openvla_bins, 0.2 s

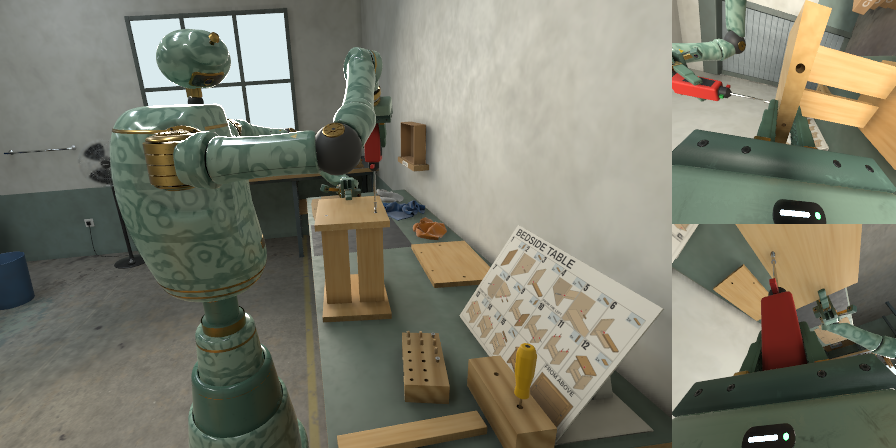R 101 -220 1010, 19 66 73, -96 -3 29, 42. L 42 -71 1223, 0 32 -95, 7 94 32, 18. Base. Camera 1443, -7 -94 -32

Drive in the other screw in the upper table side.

129 130 131 128 128 128 2 128 128 128 128 128 128 0 128 128 128
